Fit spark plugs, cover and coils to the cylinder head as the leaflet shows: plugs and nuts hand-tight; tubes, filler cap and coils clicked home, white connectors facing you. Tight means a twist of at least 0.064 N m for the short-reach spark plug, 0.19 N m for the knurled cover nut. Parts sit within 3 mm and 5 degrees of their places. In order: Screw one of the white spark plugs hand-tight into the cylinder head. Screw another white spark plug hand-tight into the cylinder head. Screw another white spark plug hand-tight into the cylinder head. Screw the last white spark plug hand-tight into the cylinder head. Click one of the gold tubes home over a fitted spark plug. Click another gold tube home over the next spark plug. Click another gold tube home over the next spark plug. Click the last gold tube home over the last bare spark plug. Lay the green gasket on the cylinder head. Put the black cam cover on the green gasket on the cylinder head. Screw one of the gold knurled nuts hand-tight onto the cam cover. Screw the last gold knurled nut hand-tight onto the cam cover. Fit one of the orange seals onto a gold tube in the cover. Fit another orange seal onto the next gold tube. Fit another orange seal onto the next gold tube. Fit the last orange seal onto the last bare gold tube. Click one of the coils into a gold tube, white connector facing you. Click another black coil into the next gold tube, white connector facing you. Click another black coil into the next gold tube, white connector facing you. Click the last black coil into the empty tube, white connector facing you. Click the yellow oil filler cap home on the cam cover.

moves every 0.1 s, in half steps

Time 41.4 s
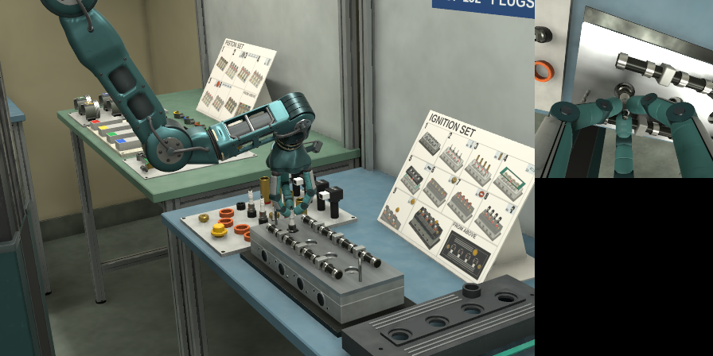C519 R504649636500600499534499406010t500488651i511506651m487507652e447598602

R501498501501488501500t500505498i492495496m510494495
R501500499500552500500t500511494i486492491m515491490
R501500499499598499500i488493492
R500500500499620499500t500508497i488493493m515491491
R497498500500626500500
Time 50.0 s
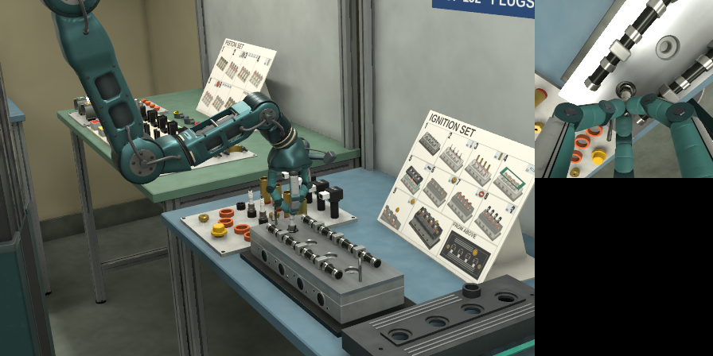C519 R505649636500600500423500437004t500493649i511506650m490506650e431604600

R497504500499442501500t500499500m499500500
R499504499499402501500
R501504499500380500500
R501502499501374501500
R503502500501374501500
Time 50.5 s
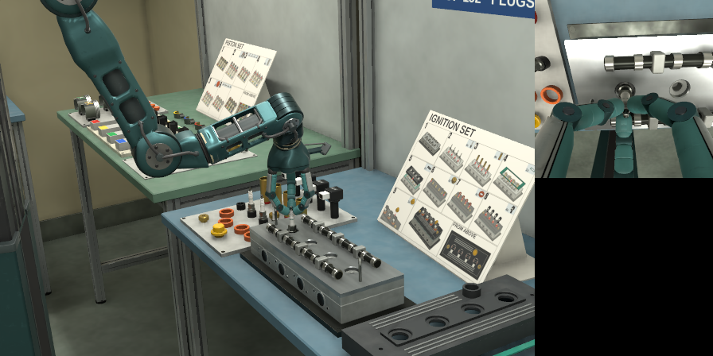C519 R504649636500600499503499400007t500491649i511507650m489507651e440601600

R503500500501384501500t500496502i501501501m499500501
R501500501501428501500t500501500i496497498m506497497
R501500499500486500500t500506497i490494494m512493493
R501500499500552500500t500509496i488493493m515491492
R501498499500598500500m514492492
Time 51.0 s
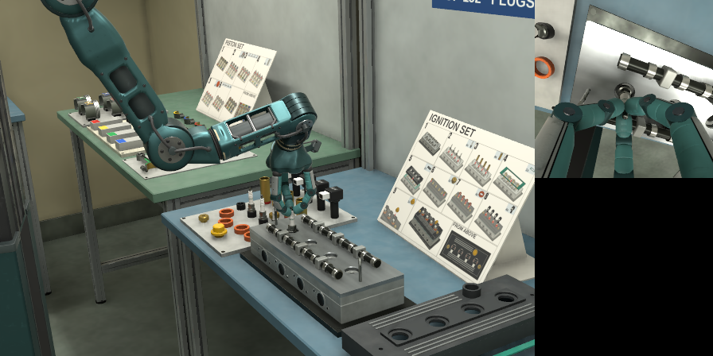C519 R504649636500600500520500402005t500492650i509505649m489506651e446599601

R500498500500620500500t500506497i492495495m512493493
R500500500500624500500t500507496i491495495m514492492
R500502500500624500500
R499502501499616499500t500504498i494496497m509495495
R499500501500570497500t500501500i498499499m503498499
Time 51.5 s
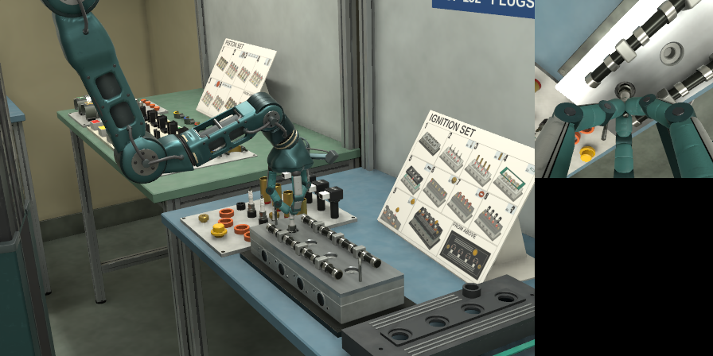C519 R505649636500600500425500434003t500493649i509505650m490506651e433604600

R499502501500514497500t500499500i500500499m499500500
R497504500499450501500i500500499
R497504500499402501500t500499500m499501500
R500502500500378500500
R500502500500374500500
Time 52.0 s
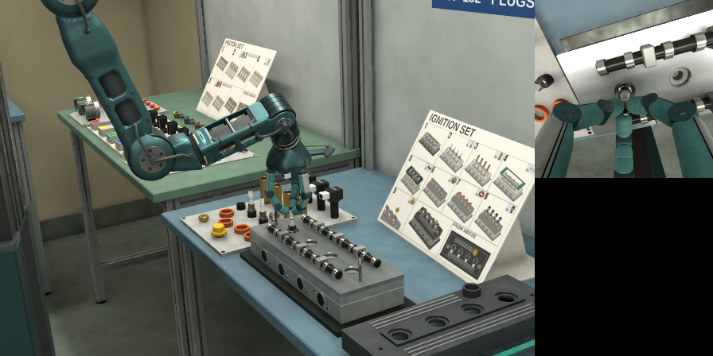C519 R504649636500600500481500402007t500491650i511506649m488507651e437603600

R501500501500374500500i498499500
R503500500501384501500t500497502i503501502
R503500500501432501500t500501500i497498499m506496497
R503500500500488500500t500507497i491495495m512493493
R503500500499552501500t500509495i488493493m514492492
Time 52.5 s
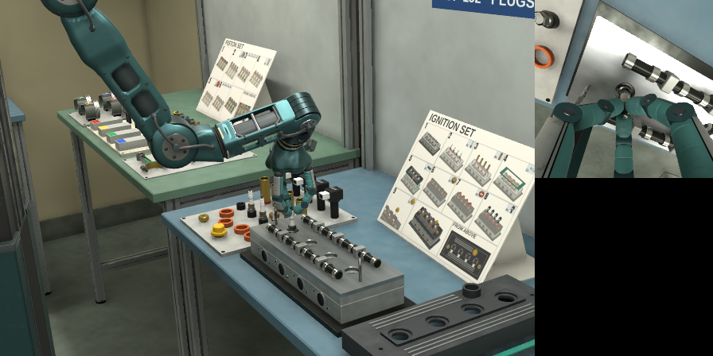C519 R504649636500600500538500407005t500491650i509505649m489507651e448598602

R503500500499598501500t500509496m514492492
R500500500500622500500t500508496i491495495m514492492
R500500500500626497500
R497500500499624499500t500505497i494497497m511493494
R499502501499614499500t500502499i497498498m506496497
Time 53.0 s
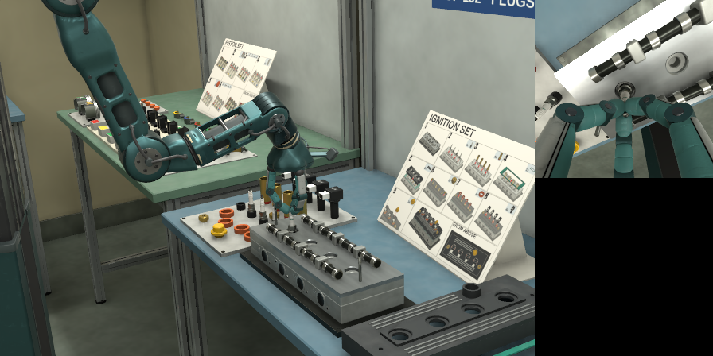C519 R505649636499600500437499422002t500493650i509505650m491505650e434603600

R499502501500570497500t500501500i499499499m501499499
R499502501500514497500t500499500i500500499m499501500
R497504500500448500500t500498500i500500499m498501500
R499504499499402501500t500499500
R500502500500380500500
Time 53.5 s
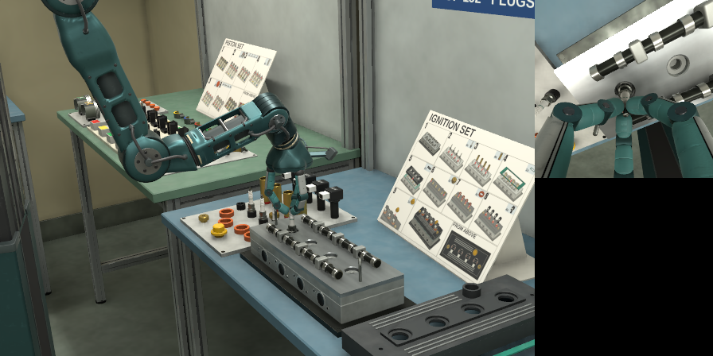C519 R504649636500600499459499409007t500491650i511506649m488507650e434603600

R500502500500374500500
R500500500500374500500i499499500
R503500500501386501500t500497501i503502502m499501501
R501500501501430501500t500502499i497498499m505497498
R503498500500486500500t500507496i491495495m511494494
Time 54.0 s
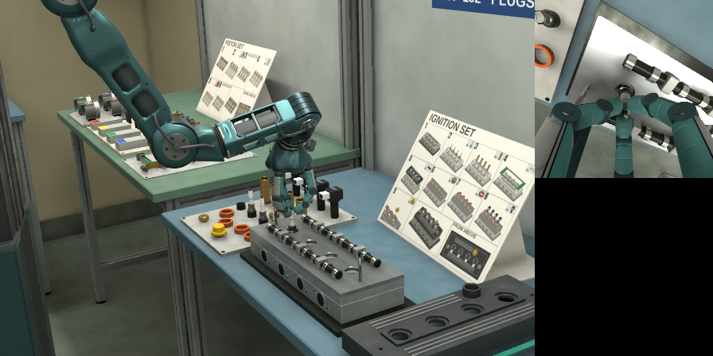C519 R504649636500600500544500410007t500490650i510506650m488507651e448598602

R501500499499552501500
R501500499500600500500t500505498i495497497m509495495
R500500500500622500500i497498499
R500500500500624500500t500502499i498499499m507496496
R500502500499626499500t500499500i501501500m502499499
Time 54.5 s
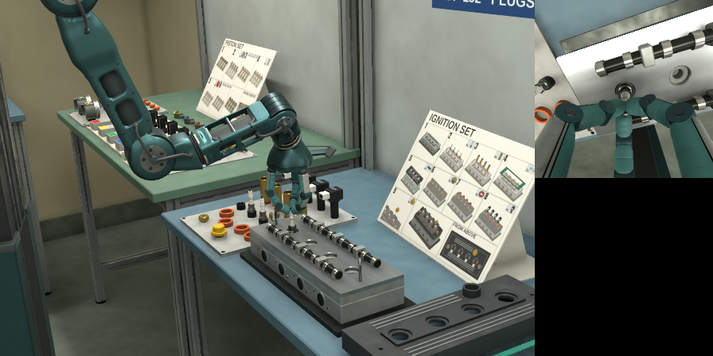C519 R505649636499600500456499410003t500492649i509505649m490506650e437602600

R499502501500618497500
R499502501500576497500m501499500
Ri499499500
R500502500
hold
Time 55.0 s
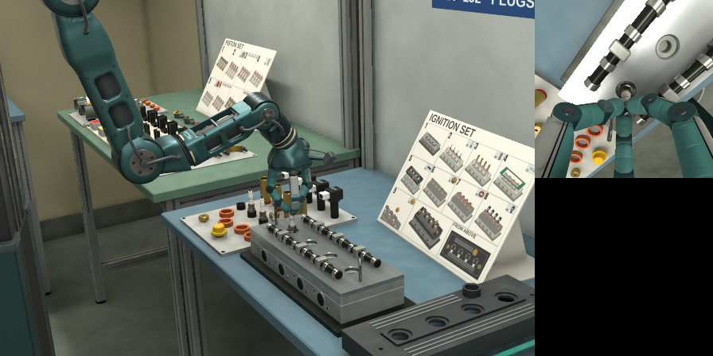C519 R505649636500600500421500438005t500491650i511506650m490506650e431604600

hold
R500502500500496500500t500499501i499500500m500500501
R500502500500484500500t500495502i502501502m498501502
R500502500500444500500t500493503i503502503m496502503
R499502499500402500500m496502502
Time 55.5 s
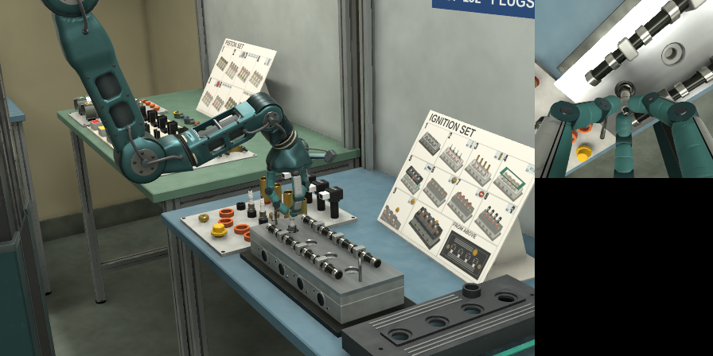C519 R504649636500600499441499420013t500486652i513508652m488507652e432604600

R503500500500380500500i502501502
R504500501500374500500i501500500
R503500500501374501500
R501498501501384501500t500503500i496498500m503498500
R501496501501430501500t500503499i496498499m504498499
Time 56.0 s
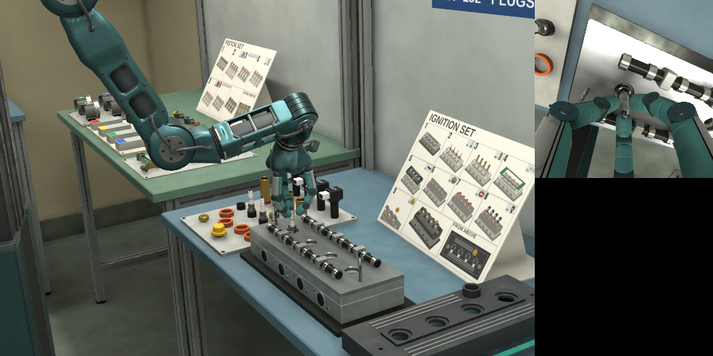C519 R505649636501600500541500409013t500486653i513507653m487508653e447599602

R500498500500486503500t500507497i491495496m509495496
R500500500499552501500t500510495i487493492m515491491
R500500500500598500500t500511494i486492491m517490489
R500498500500620500500
R499498501500626500500t500507496
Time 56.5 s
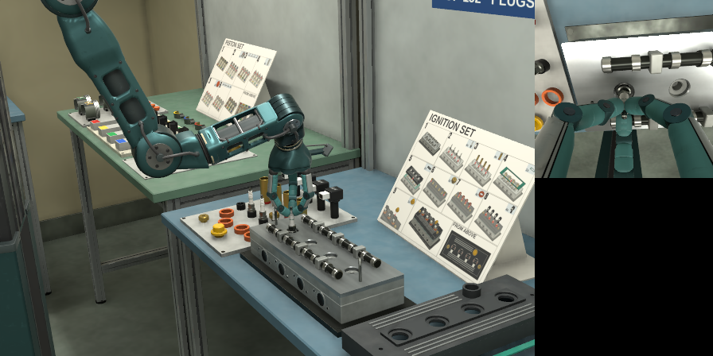C519 R505649635499600499477499403005t500491650i509505651m489507652e440601600

R499498501499626499500
R497498503500616497500
R499496504501576496500
hold
hold
